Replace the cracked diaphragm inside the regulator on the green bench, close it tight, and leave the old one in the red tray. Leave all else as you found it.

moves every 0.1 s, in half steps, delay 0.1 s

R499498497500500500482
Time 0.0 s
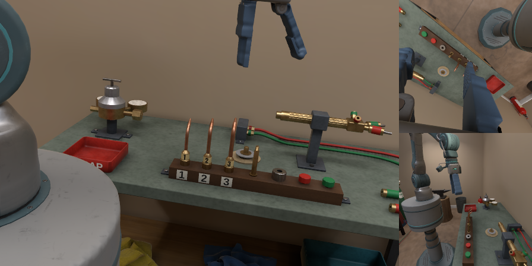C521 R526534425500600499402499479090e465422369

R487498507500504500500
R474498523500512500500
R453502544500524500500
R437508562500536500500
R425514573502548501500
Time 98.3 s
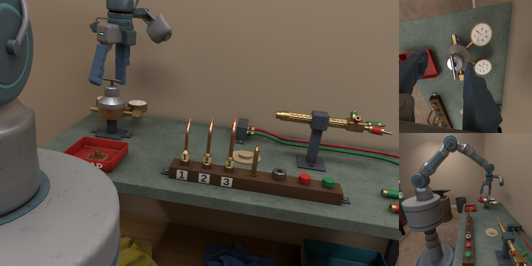C521 R452564504498600502557500582072e447448419

R483456447536498532500
R482470438541498538500
R480484437539500537500
R481492440537500535500
R484496443534500532500
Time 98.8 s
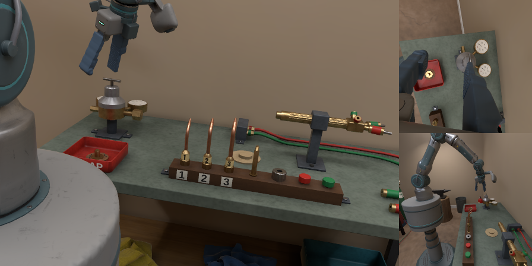C521 R448556492473592529558492581072e452434403

R487496446530500526500
R489498455521500519500
R492498472512500510500
R495498490
hold
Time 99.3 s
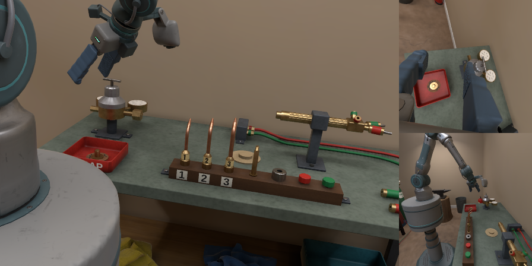C521 R445556481457577547561486578072e456430395

hold
hold
hold
hold
hold
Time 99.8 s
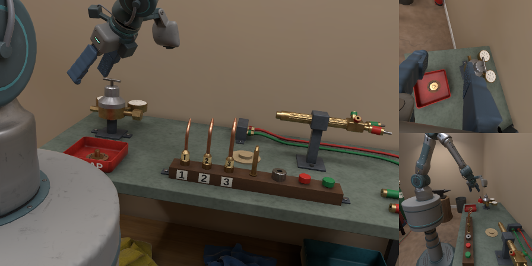C521 R445556481457577547561486578072e456430395

hold
hold
hold
hold
hold
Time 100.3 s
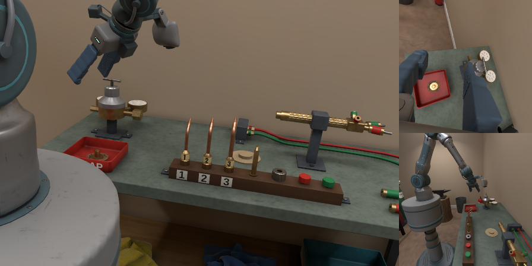C521 R445556481457577547561486578072e456430395

done
